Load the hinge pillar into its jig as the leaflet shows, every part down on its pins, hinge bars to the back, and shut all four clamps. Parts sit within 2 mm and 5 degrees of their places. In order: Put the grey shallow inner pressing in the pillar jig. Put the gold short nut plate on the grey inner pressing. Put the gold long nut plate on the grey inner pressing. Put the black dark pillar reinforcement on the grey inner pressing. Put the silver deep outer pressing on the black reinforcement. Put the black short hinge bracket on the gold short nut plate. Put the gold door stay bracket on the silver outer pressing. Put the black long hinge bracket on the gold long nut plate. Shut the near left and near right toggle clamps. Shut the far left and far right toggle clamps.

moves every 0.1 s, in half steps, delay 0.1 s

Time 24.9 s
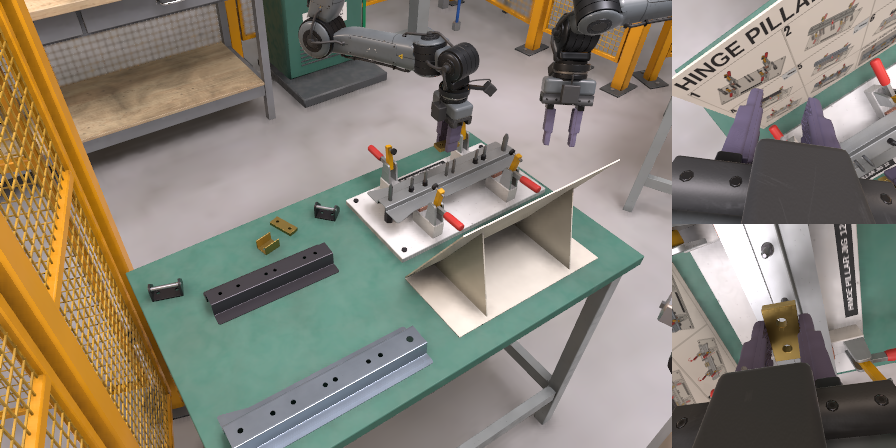C544 R565702528499600499457500590028e488654578 L610674487495592461402504521038e685599501

R604498561502486500500
R586534550502488498500
R563564536500492498500
R530560519
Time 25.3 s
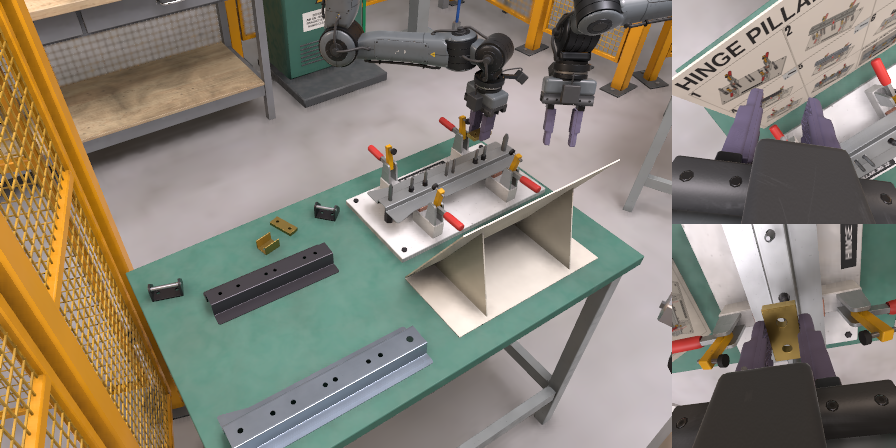C544 R584704540500600500449500586028e499656570 L611674487495592461402504521038e685599501

R509538505
R500518498
hold
hold
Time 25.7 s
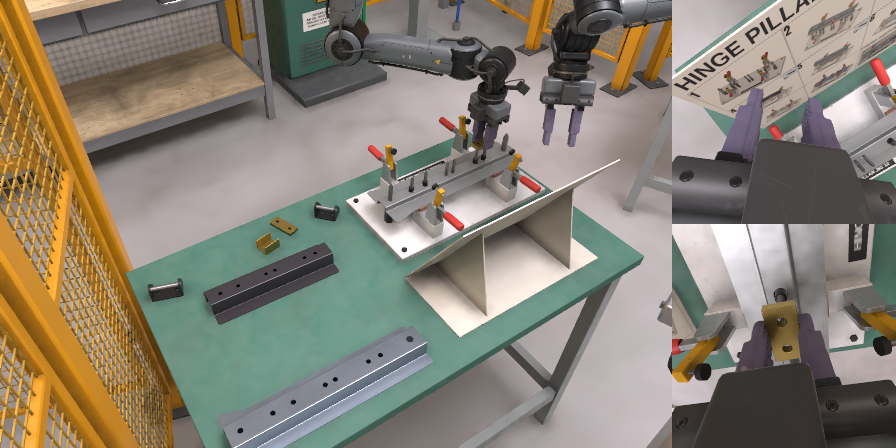C544 R588714542500600500448500585028e503656572 L610674487495592461402504521038e685599501

hold
hold
hold
R500500498
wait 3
R500502500500498502500
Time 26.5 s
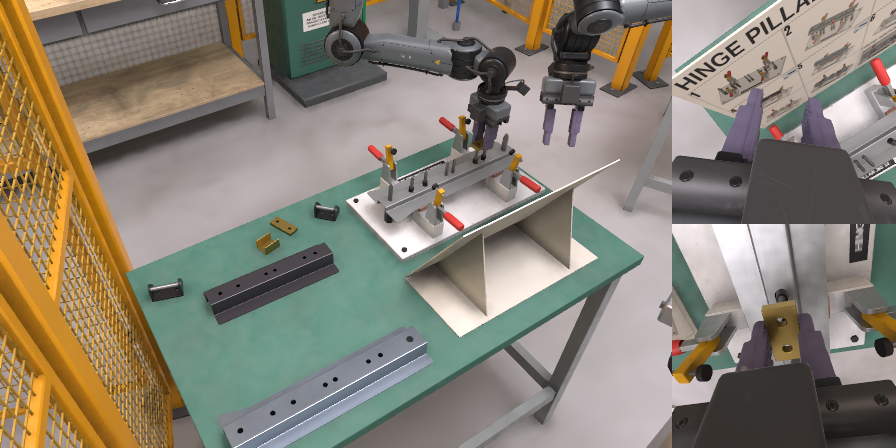C544 R588714542500600499448500585028e503656572 L611674487495592461402504521038e685599501

R500506500
R500510500
R500516500
R500522500
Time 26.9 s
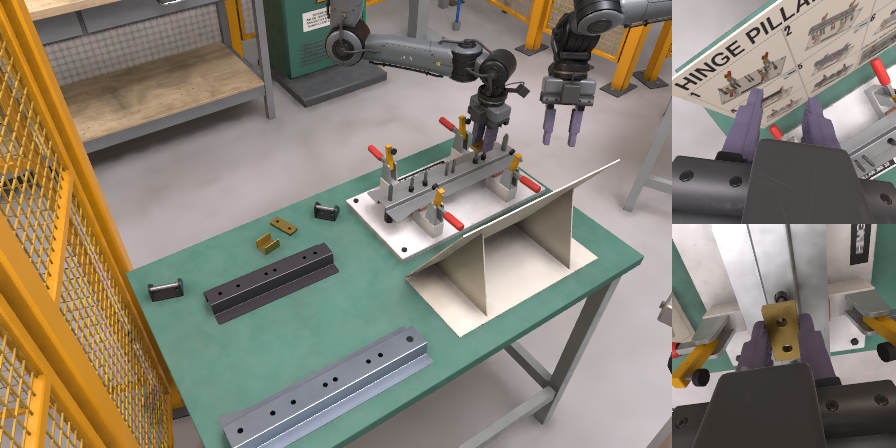C544 R588716542499600500447500585028e503656572 L611674487495592461402504521038e685599501

R500524500
R500526500
R500526500
R500516500
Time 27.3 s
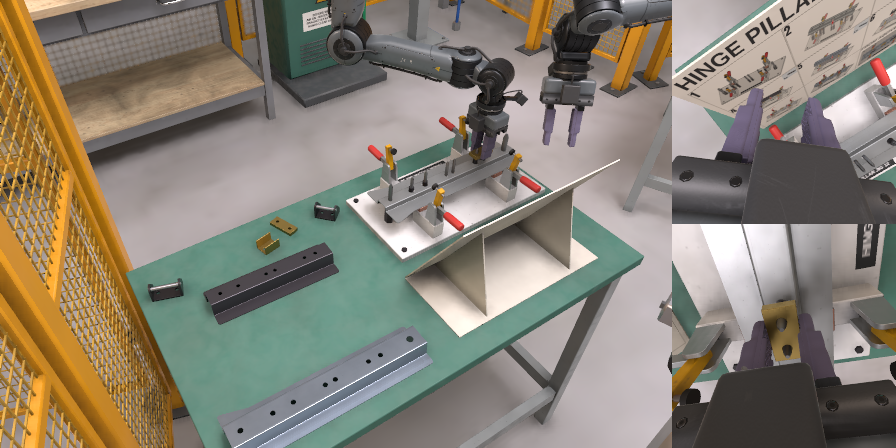C544 R588721542499600500447500585028e504656573 L610674487495592461402504521038e685599501

R500508500
hold
hold
R500502500500500500514
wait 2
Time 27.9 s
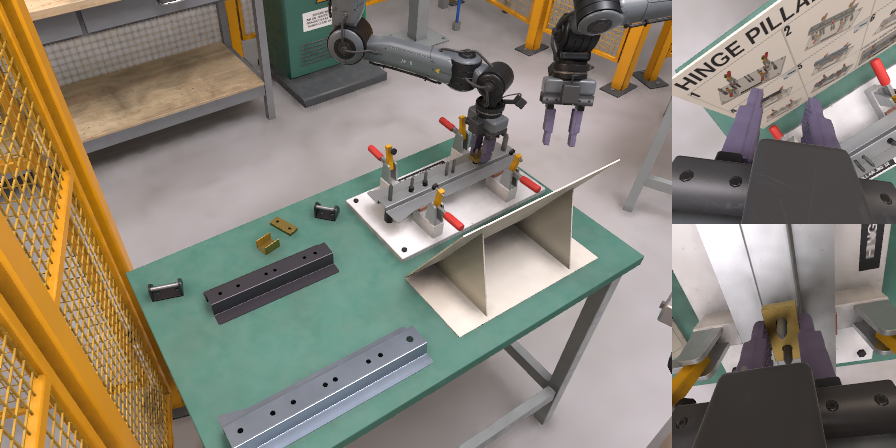C544 R588723542499600500447500585028e505656574 L610674487495592461402504521038e685599501

hold
hold
hold
R500494500
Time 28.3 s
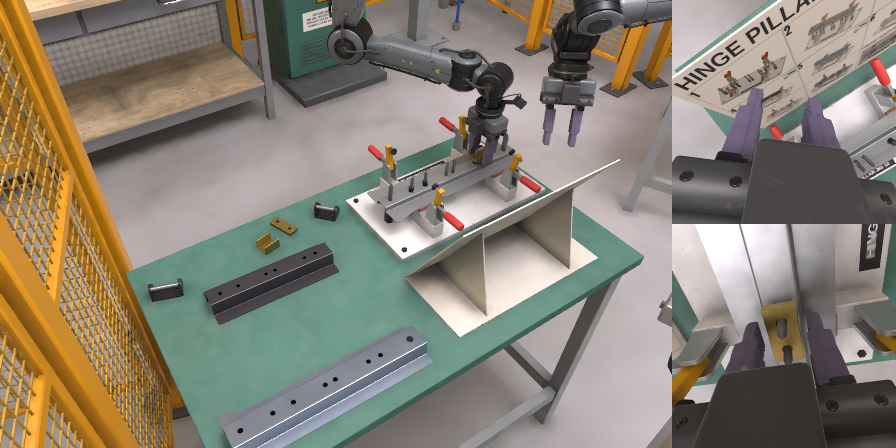C544 R588723542499600500447500585042e505656574 L611674487495592461402504521038e685599501

R500482500
R500464500
R500446500
R500444500
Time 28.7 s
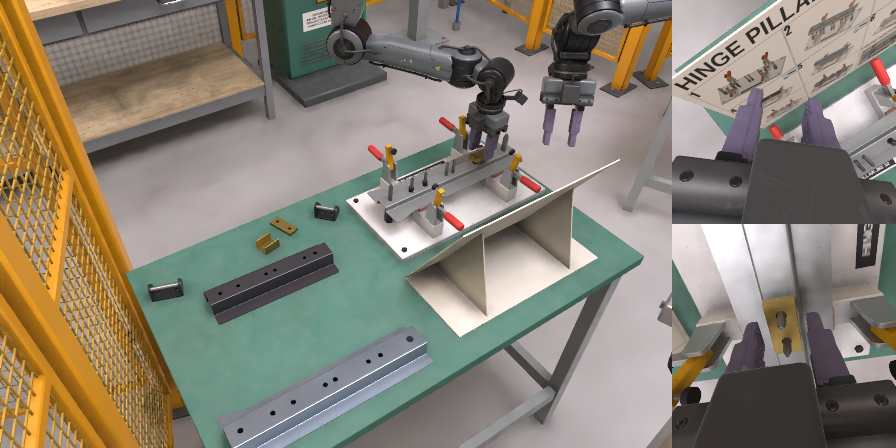C544 R588719542499600500447500585042e504656573 L610674487495592461402504521038e685599501

R500456500
R500474500
hold
hold
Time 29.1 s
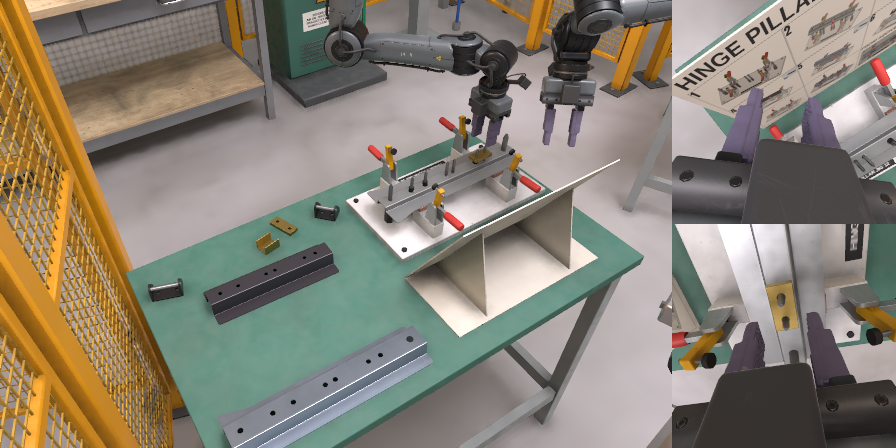C544 R588709542499600500447500585042e503656570 L611674487495592461402504521038e685599501

hold
R493476497500502500500
R479454493500506500500
R440462482500516500500
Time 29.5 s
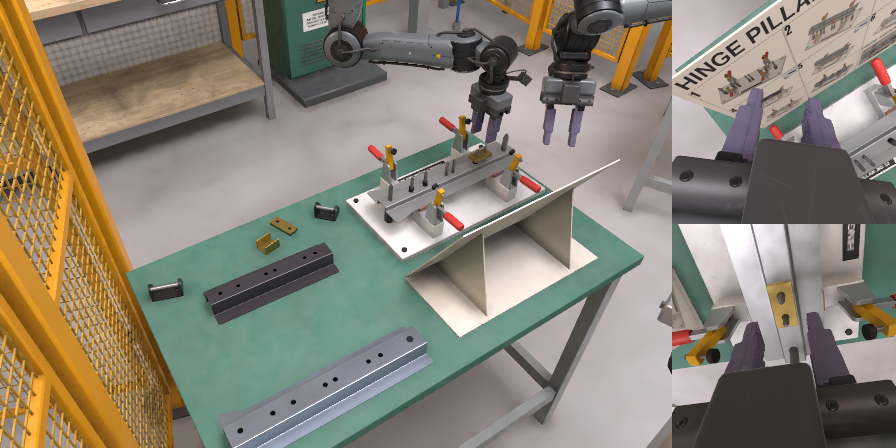C544 R587705542500600500448500586042e502656570 L611674487495592461402504521038e685599501

R400480470500528500500
R378492464500532500500
R376500462500534500503
R376504464500534502500e436480566
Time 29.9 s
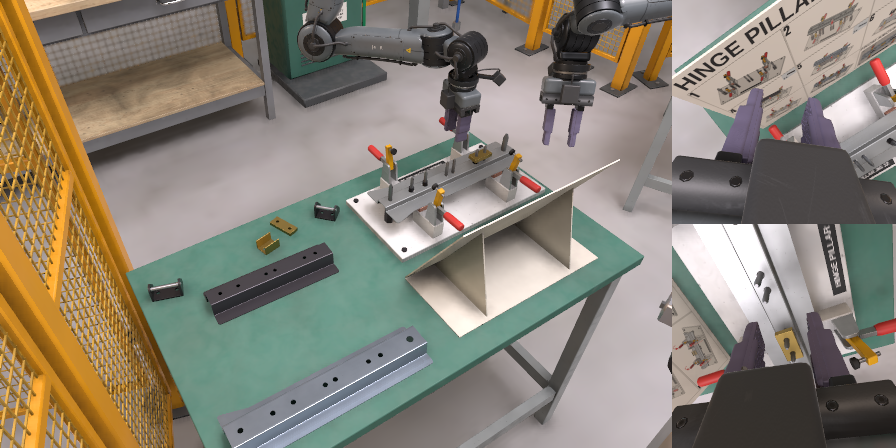C544 R565701535500600500467500594042e487654573 L610674487495592461402504521038e685599501

R376506464500534502504e454478573
R376506462500536500500e472478574
R376504460500536500506e494482572
R378504460498534502500e515488566
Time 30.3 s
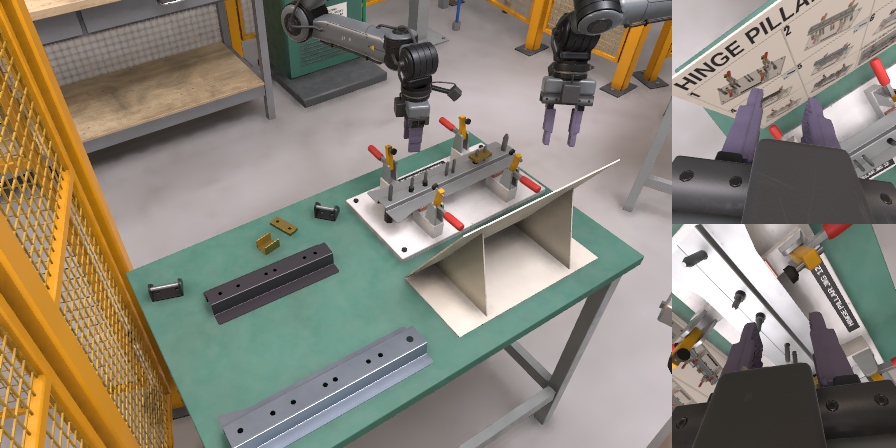C544 R537702527500600501493500600048e477649589 L610674487495592461402504521038e685599501

R378506460498534502500e535496553
R374506461500534502500
R374506463500534502500
R374506463500534502500
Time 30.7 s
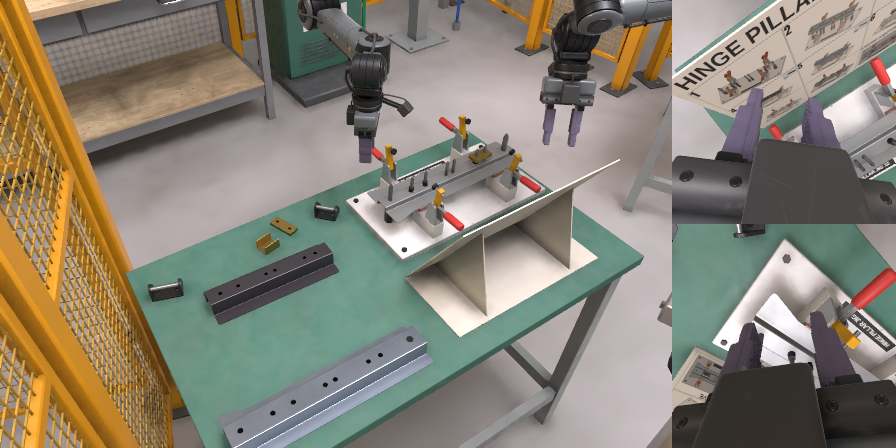C544 R513702519500600500516500599048e486648602 L611674487495592461402504521038e685600501

R374508463500536502503
R376514462498536502500
R380524464500534502500
R388546464500530502500
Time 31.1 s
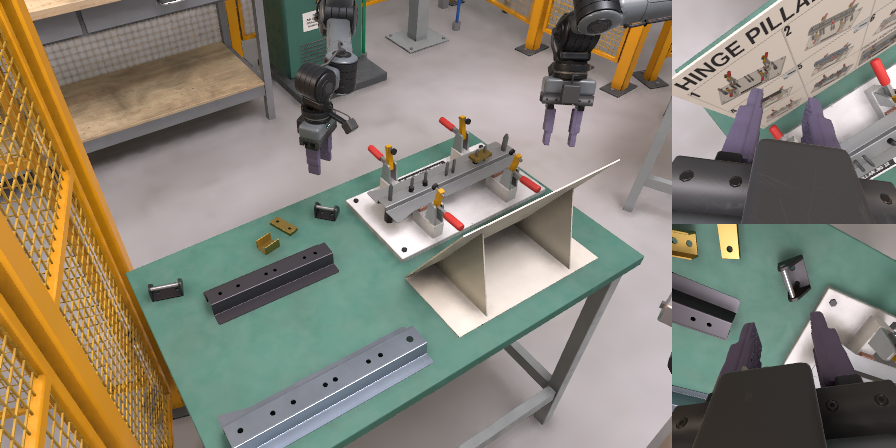C544 R482705510500600500545500590048e497652597 L610674487495592461402504521038e685600501

R401570468500528502500
R427598478500522500500
R453612486500514500500
R483596493
